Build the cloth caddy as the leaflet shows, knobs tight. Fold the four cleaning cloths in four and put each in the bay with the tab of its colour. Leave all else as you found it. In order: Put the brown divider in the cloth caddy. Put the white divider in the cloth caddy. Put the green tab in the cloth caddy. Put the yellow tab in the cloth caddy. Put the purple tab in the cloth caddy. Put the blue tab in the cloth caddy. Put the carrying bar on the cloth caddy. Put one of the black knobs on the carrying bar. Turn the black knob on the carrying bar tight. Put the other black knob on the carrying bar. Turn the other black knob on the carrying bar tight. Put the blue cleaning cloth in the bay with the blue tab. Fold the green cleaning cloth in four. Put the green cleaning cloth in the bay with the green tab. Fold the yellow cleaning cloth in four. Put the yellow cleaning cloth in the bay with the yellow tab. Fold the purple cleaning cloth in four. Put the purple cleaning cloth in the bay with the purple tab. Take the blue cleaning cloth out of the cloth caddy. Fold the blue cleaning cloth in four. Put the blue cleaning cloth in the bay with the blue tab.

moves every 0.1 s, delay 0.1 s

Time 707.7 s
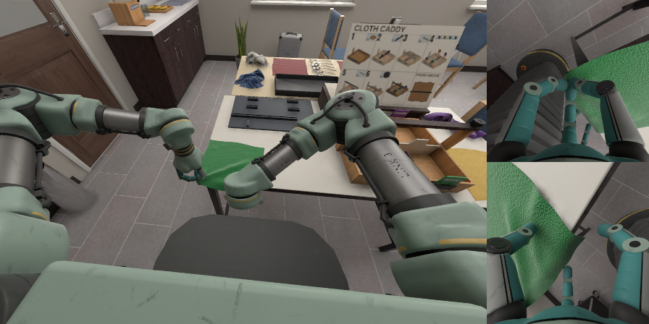C552 R501636324504588547488547413103t500439647i551529646m449529647e556555322 L456627331500600500506500600001t500510644i505494642m492501642e391547313 E505552

R501501502t500496500i503502500m496502500
hold
R501500502t500496500i503502500m497502500
R501500501t500497499i503502500m497502500
R501501501t500495499i504502500m496502500
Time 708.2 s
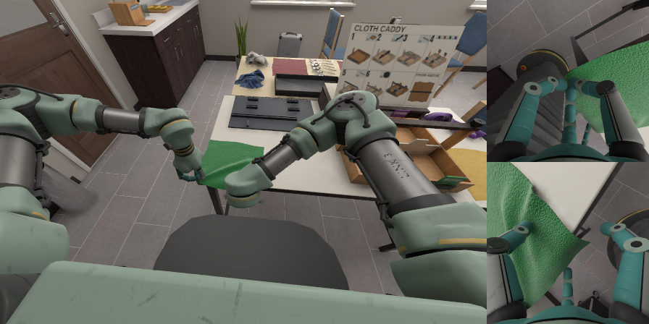C552 R501637325504588547488547413114t500433647i555532647m444532647e557555322 L456627331500600500506500600001t500510644i505494642m492501642e391547313 E505552

R501501501t500497499
R501500501t500498500i504502500m497502500
R501500501
R501500501t500498501i504502500m497502500
R501501501m497502500
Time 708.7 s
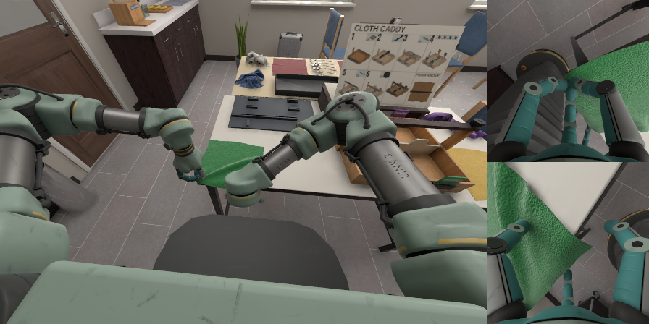C552 R501637325504588547488547413124t500429646i560535647m440534647e557556322 L455627331500600500506500600001t500510644i505494642m492501642e391547313 E505552

R501501501t500497501i503502500m496502500
R501501501t500498500
Ri502501500
hold
hold
hold
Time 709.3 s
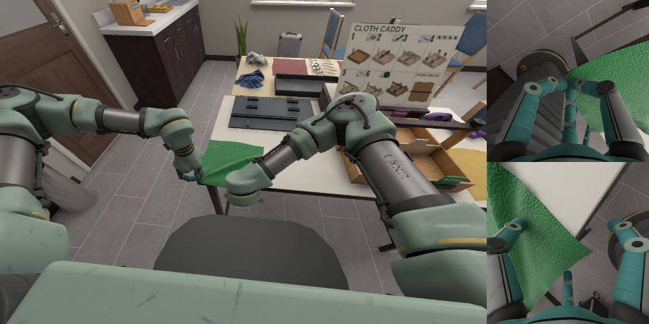C552 R501638326504588547488547413132t500425646i564537647m436537647e557556322 L455627331500600500506500600001t500510644i505494642m492501642e391547313 E505552

R500498500499500500500t500504501i497498501m503499501
R500497501498500500500t500511502i489494502m511494502
R500496502t500506501i496498500m504498500
R501496501498500500500t500505500i498499499
R501497501497500500500t500501500i501501499m499501499
R501496501t500507501i492495501m508495501
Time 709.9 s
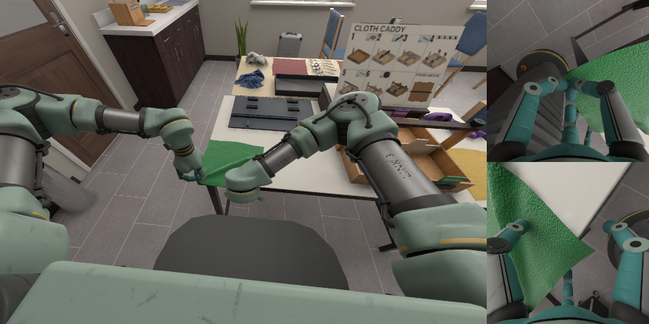C552 R501637327504589546488546412121t500430647i558533647m442534647e558555322 L455627331500600500506500600001t500510644i505494642m492501642e391547313 E505552

R501496501497500500500t500502500i498499499m501499499
R501496501t500506500i497498499m502499499
R501496501497500501500i499500499m501499499
R501496501t500505500i496498500m503498500
R501496501498500501500t500505500i497498500m504498500
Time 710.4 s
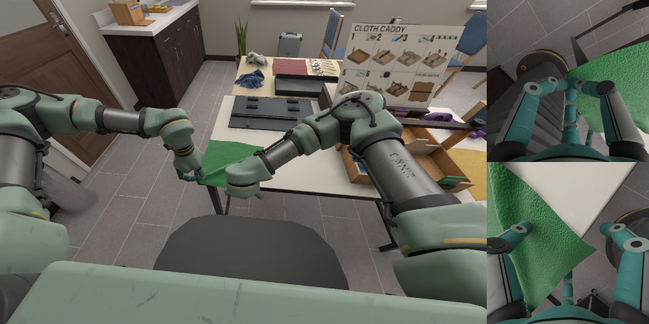C552 R501636327504590543488543410109t500435647i553531647m446531647e560555322 L455627331500600500506500600001t500510644i505494642m492501642e391547313 E505552

R501496501498500500500t500505500i496497500m504498500
R500496500t500505500i497498500m504498500
R500496499t500504500i496498500m504498500
R500496498t500504500m504498500
R500496497t500507500i495498500m504498500
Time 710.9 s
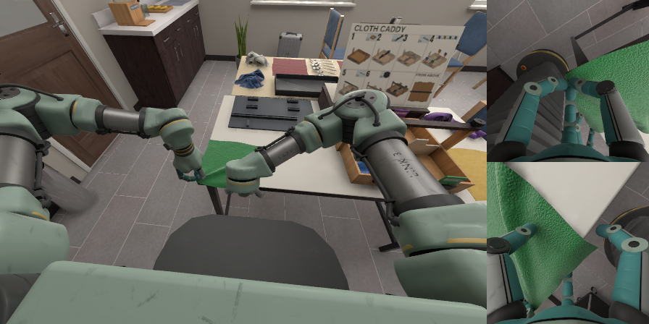C552 R501635328504591541488541410097t500441646i548528646m452528647e560554322 L455627331500600500506500600001t500510644i505494642m492501642e391547313 E505552

R500495497t500504500m504498500
R500495497t500507500i496497500m504497500
R500495497t500502500i497498500m504498500
R501496497t500506500i496497500m504497500
R501496497m504498500
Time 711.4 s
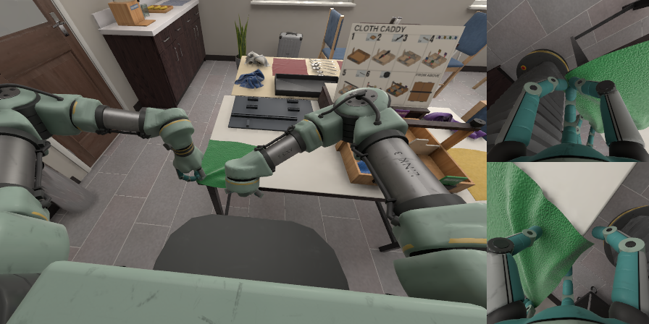C552 R501634327504591541488541410085t500448646i543525647m457525647e560553322 L455627331500600500506500600001t500510644i505494642m492501642e391547313 E505552

R501496497t500505500i496497500m504497500
R500496497t500505500i497498500m504498500
R500497497t500505500i496498500m504497500
R500497497t500505500i496498500m504498500
R500497497i495497499m505497499
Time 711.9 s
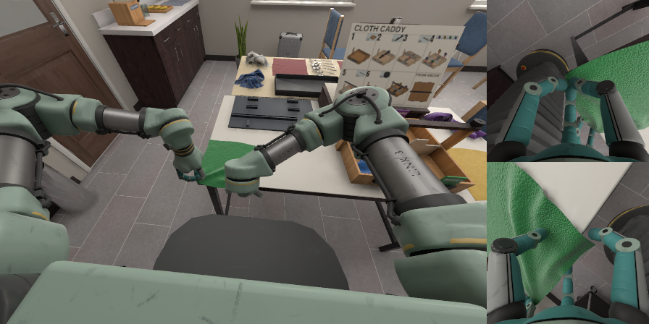C552 R500633326504591541488541410071t500456646i538522647m463521647e560553322 L455627331500600500506500600001t500510644i505494642m492501642e391547313 E505552

R501497497t500511498i486492497m514492497
R501497497t500505500i496498500m504498500
R501497497t500501501i500500501m500500501
R500497497t500504500i495497500m505497500
R500497497t500503500i499499500m501499500
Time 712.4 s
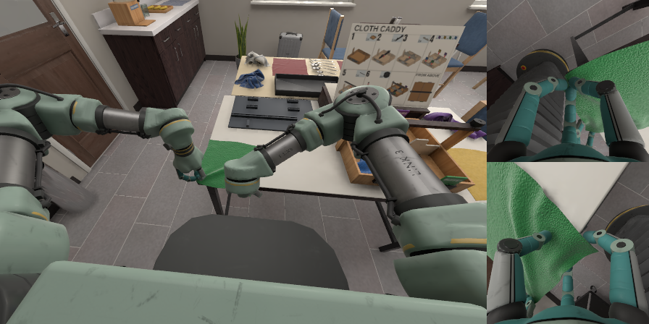C552 R500632326504591541488541410055t500463647i530517646m470517646e560552322 L455627331500600500506500600001t500510644i505494642m492501642e391547313 E505552

R500496497t500505499i494497499m506497499
Rt500511497i487493496m513492495
R500496497t500504501i497499501m503499501
Rt500502502
R500497497t500501500i498499500m502499500
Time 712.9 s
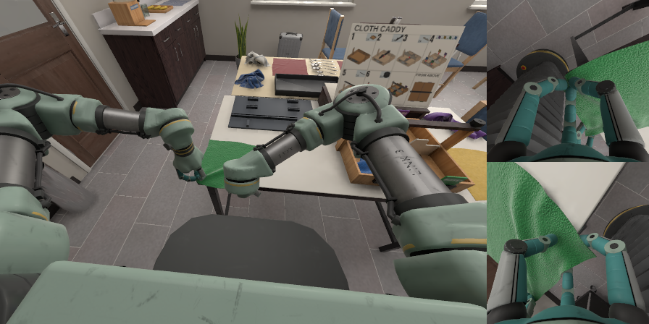C552 R500631325504591541488541410038t500472646i523513646m478513646e559552322 L456627331500600500506500600001t500510644i505494642m492501642e391547313 E505552

R501497497t500502500i500500501m500500501
R501497497t500506498i494496498m506496498
R501497497t500501501i500499501m500500501
R500497497t500502500i496498499m504498499
R500496497t500508497i489494495m511494495
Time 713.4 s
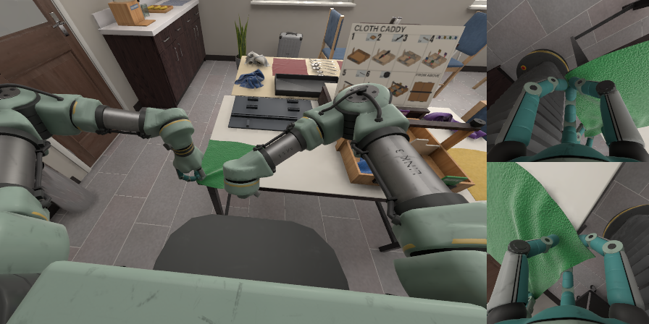C552 R500631324504591541488541410031t500475646i520511646m481511646e559551322 L455627331500600500506500600001t500510644i505494642m492501642e391547313 E505552

R500496497t500504501i497499501m502498501
R500496497t500502501i500500502m500500502
R500496497t500500502i501501503m498501503
R500496498t500504500i498499501m501499501
R501495498t500505498i495497497m506497497
